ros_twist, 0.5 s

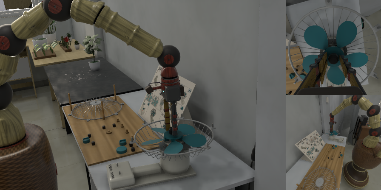R 651 -248 920, 0 1 -100, -15 -99 -1, 39. Base. Camera 207 -1337 1476, 28 90 -33, 94 -32 -8

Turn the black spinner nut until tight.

twist: {linear: {x: 0.000, y: 0.000, z: 0.001}, angular: {x: 0.00, y: -0.02, z: 2.18}}
gripper: {position: 0.039}
cmd_vel: {linear: {x: 0.000, y: 0.000}, angular: {z: 0.000}}
